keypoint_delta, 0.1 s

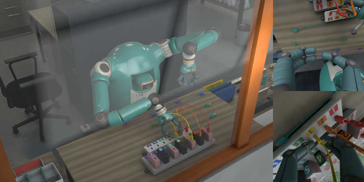R 169 1177 1320, 47 84 -27, 88 -48 5, 26, tips 0 -20 144, 12 23 146, -12 24 147. L 253 986 1519, 1 100 0, -95 1 -32, 12, tips 0 16 128, 12 -13 130, -12 -13 130. Base. Camera 1233, -2 55 83, 100 4 0

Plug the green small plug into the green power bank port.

R496488508495503499505498500t500494502i500499501m500499500 L505518511493499507505499493t500500501i500499501m500499501 B500500500
